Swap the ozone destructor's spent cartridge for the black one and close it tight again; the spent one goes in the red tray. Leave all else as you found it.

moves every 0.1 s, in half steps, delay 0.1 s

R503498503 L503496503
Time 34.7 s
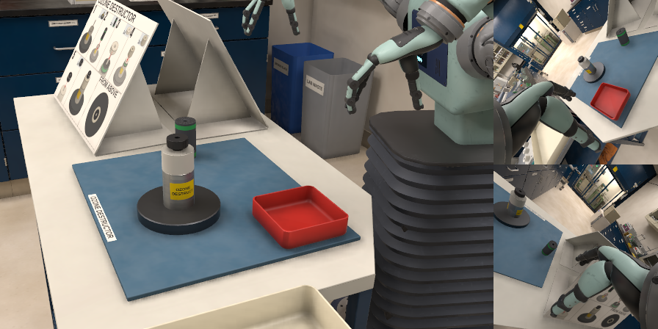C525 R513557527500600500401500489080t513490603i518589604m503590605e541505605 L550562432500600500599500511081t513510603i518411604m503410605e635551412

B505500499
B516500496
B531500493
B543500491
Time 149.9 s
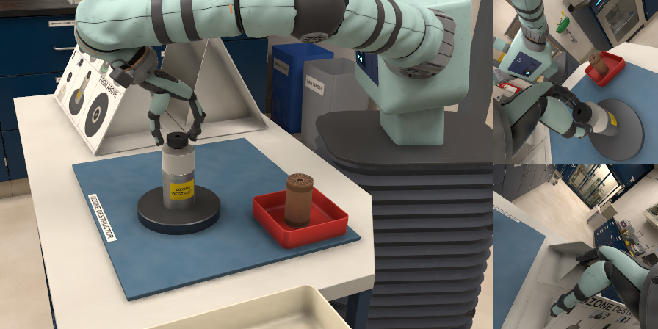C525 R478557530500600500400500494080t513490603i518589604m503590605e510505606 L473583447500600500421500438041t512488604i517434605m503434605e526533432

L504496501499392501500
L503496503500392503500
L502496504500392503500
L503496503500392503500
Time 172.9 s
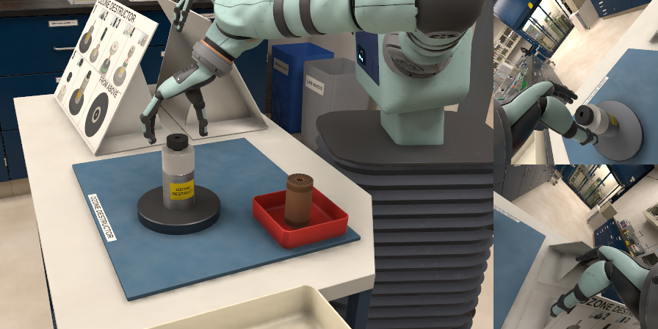C525 R478557530500600500400500494080t513490603i518589604m503590605e509505606 L474580447500600500595500532070t513502605i518420606m504419605e560523417

L526428510
L549430517
L562448521
L559470521
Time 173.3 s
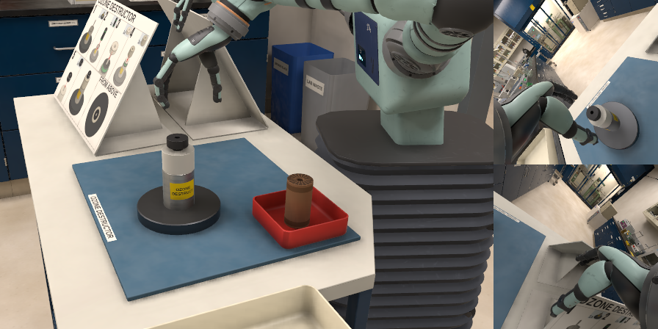C525 R478557530500600500400500494080t513490603i518589604m503590605e509505606 L481566449500600500595500532070t513502605i518420606m504419605e565522416

L542486516
L519494509
hold
hold
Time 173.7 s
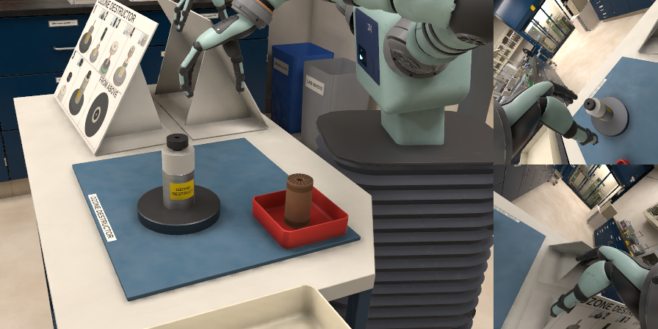C525 R478557530500600500400500494080t513490603i518589604m503590605e509505606 L488564452500600500595500532070t513502605i518420606m504419605e571524415

hold
hold
hold
hold
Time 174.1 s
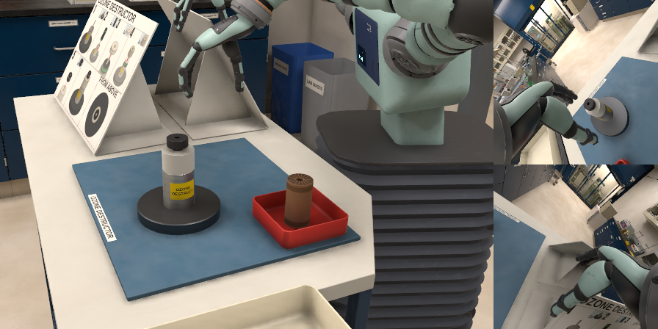C525 R478557530500600500400500494080t513490603i518589604m503590605e509505606 L488564452500600500595500532070t513502605i518420606m504419605e571523415

hold
hold
hold
hold
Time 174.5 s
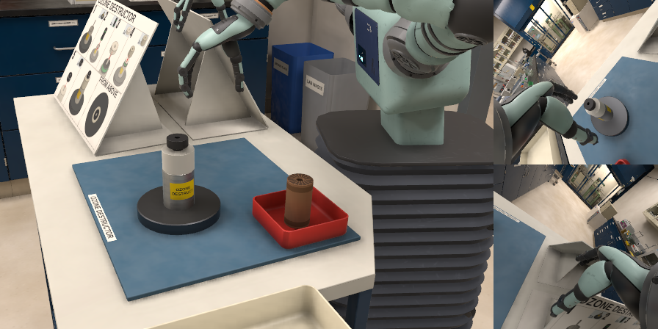C525 R478557530500600500400500494080t513490603i518589604m503590605e509505606 L488564452500600500595500532070t513502605i518420606m504419605e571523415

hold
hold
hold
hold
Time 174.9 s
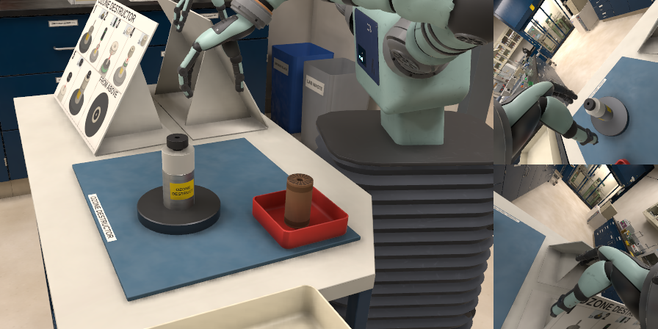C525 R478557530500600500400500494080t513490603i518589604m503590605e509505606 L488564452500600500595500532070t513502605i518420606m504419605e571523415

done
